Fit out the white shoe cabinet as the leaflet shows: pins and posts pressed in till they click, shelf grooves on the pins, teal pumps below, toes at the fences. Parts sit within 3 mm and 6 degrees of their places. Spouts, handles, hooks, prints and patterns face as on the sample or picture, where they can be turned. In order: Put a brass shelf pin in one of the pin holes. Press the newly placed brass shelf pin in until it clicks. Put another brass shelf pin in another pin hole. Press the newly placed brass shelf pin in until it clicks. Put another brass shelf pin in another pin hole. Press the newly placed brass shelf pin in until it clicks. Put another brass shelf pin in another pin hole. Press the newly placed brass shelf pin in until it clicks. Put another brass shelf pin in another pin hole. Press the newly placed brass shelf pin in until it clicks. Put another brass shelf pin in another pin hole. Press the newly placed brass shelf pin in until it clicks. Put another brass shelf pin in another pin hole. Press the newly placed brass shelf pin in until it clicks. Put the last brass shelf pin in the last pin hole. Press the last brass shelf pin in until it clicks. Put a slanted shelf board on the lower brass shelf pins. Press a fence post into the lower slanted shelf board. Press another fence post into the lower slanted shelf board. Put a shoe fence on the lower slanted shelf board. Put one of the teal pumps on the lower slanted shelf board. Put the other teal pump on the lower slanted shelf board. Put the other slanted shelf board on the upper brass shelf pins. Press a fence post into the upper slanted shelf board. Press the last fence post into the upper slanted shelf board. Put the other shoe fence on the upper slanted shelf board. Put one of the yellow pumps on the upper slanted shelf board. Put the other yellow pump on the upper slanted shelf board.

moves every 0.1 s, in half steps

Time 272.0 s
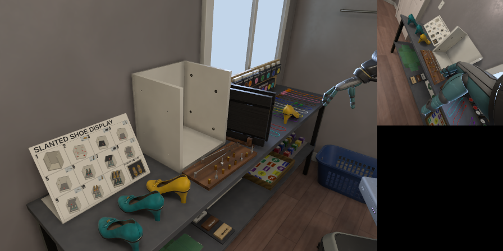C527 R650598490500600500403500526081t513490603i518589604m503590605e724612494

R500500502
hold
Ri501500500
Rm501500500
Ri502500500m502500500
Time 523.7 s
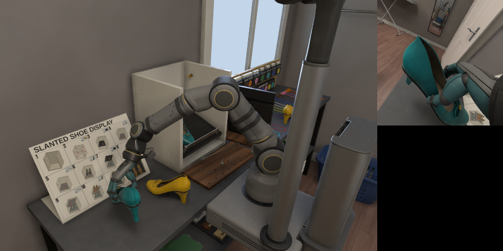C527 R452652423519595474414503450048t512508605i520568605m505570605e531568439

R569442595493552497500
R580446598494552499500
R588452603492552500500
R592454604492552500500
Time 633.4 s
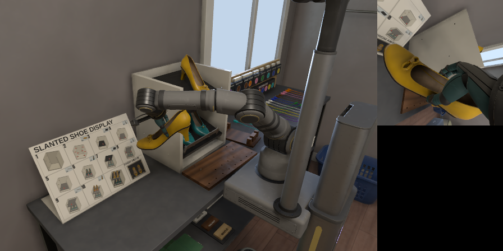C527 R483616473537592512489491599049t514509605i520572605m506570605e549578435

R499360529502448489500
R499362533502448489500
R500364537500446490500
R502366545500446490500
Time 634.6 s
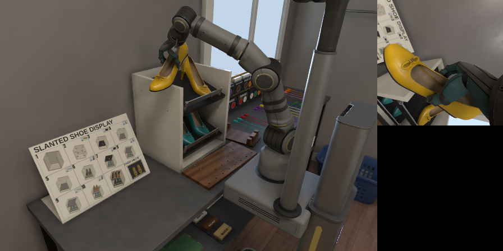C527 R487563507521590538417496556049t514509605i520572605m506570605e565560458

R523462634501446504500
R518474623503446503500
R516480611503446503500
R511486602504446501500
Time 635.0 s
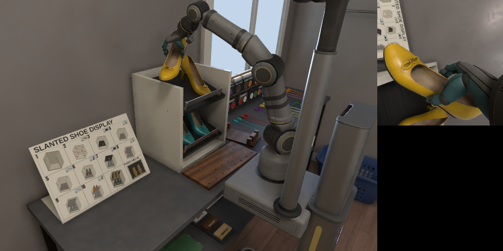C527 R489559526509590543405495530049t514509605i520572605m506570605e568558466

R509492592504446501500
R505500585506446501500t500525495
R504506577506446501500
R504512571506446499500
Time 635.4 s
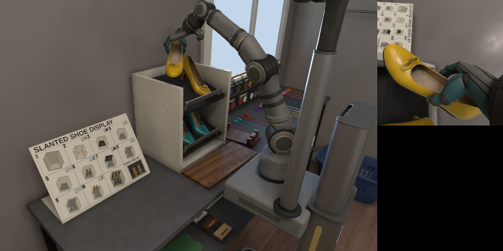C527 R489559539496589546400495501049t513509605i520572605m506570605e565560474

R502516563506446499500
R502524555506444499500
R503530547506444501500
R503536538506446501500
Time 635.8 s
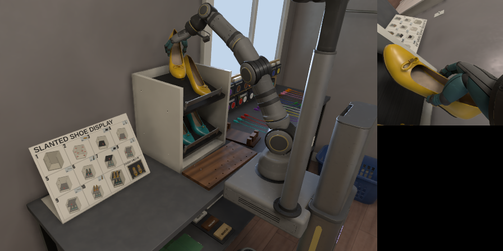C527 R489563547483588545404496472049t513510605i520572605m506570605e562563484

R501544533506446501500
R502550526506446499500
R501558520506446499500
R500562516506448501500
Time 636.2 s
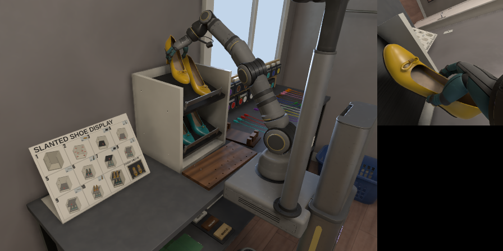C527 R489571551471586541416498446049t513510605i520572605m506570605e561567491

R499564513506452501500
R498564511506456501500
R496558509504466499500
R496554509502476500500
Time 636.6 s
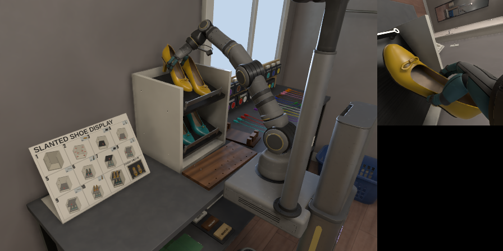C527 R488581553462585536430500428049t513510605i520572605m506570605e561570495

R496544507502486500500e490506500
R495534505
R497522503
hold
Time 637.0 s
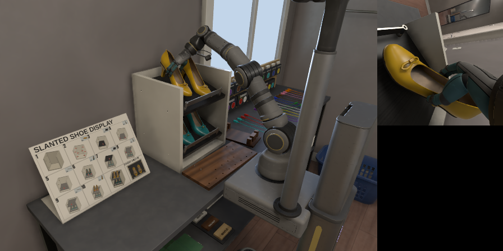C527 R487586553460585535434500425049t513510605i520572605m506570605e559570496

hold
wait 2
R502504501
R505510503
R507520503
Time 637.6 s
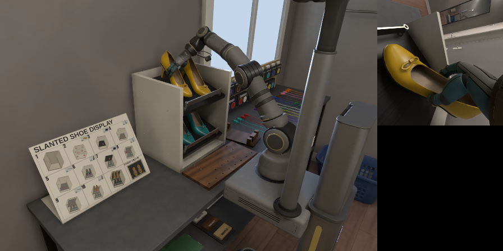C527 R487587554461585535434500425049t513510605i520572605m506570605e559570495

R508526500500498500500
R509528496
R512528491
R516524488
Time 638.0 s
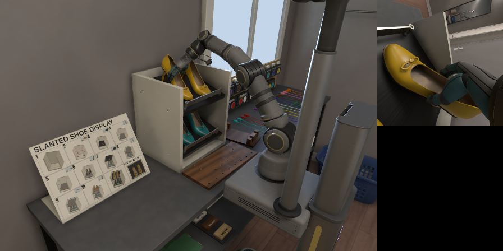C527 R488592553460585535434500425049t513510605i520572605m506570605e560568493

R517518486
R516512488
R512508491
hold
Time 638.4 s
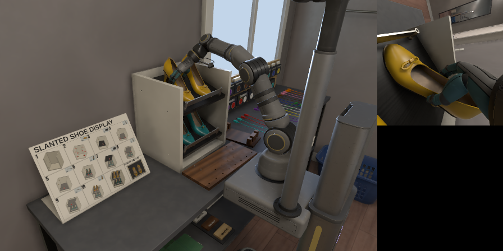C527 R490594551460585535434500425049t513510605i520572605m506570605e562565490

hold
hold
hold
hold
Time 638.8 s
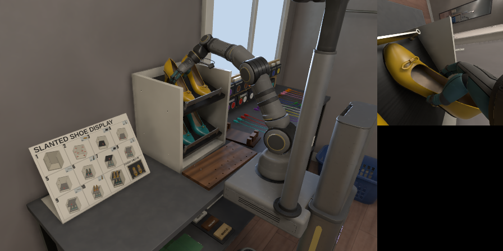C527 R491595551460585535434500425049t513510605i520572605m506570605e563565489

Rt501519497i499489499m500491499
Rt500507500i500496500m500497500
Rt500499500i500501500m500501500
Rt500499500i500501500m500501500
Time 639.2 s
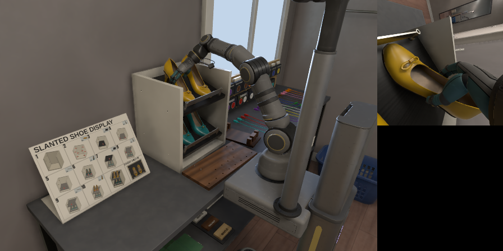C527 R491595551460585535434500425052t513507605i520573605m506571605e563565489

Rt500499500i500502500m500502500
Rt500499500i500502500m500502500
Rt500495500i500505500m500505500
R500500500t500490500i499510500m500509500
Ri499507500m500507500
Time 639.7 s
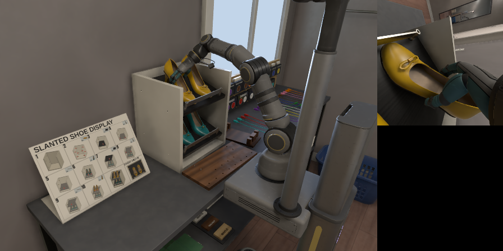C527 R491595551460585535434500425065t513501605i520580606m506577605e563565489

Rt499496500i500502500m500503500
Ri500497500
Rt500502500
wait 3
R506492499
R509484494
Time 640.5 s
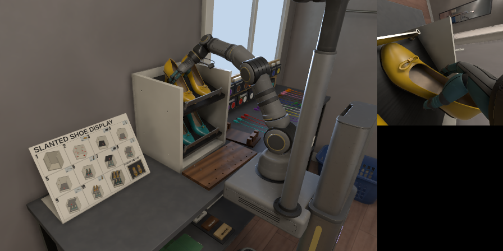C527 R491595551460585535434500425070t513498605i520580606m506580605e563565489

R514472491
R517460486t500496500i500504500m500504500
R526444478t500491499i500509499m500509500
R534428470
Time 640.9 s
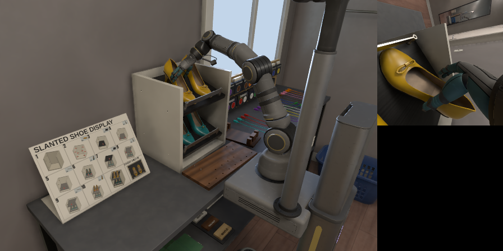C527 R493589549460585535434500425078t513494605i520585605m506584606e565563488

R548410460
R559398451
R566390448
R571386444
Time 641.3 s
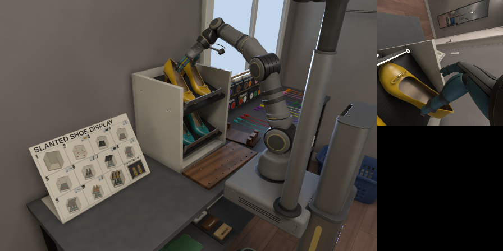C527 R501575542460585535434500425081t513490603i520589604m506589605e571560483

R572388440
R571392436
R568402439
R561414445
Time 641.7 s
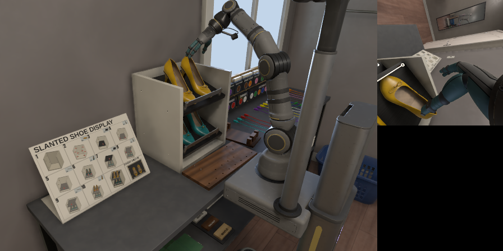C527 R512558532460585535434500425081t513490603i520589604m506589605e577557479

R550432458
R540448468
R529462477
R523472482
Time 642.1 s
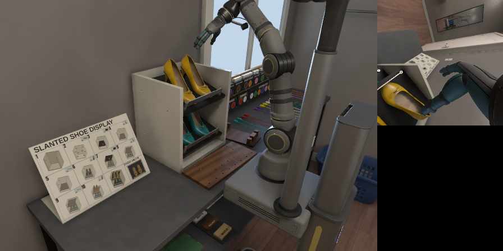C527 R519548526460585535434500425081t513490603i520589604m506589605e580556477

hold
hold
R502496500
hold
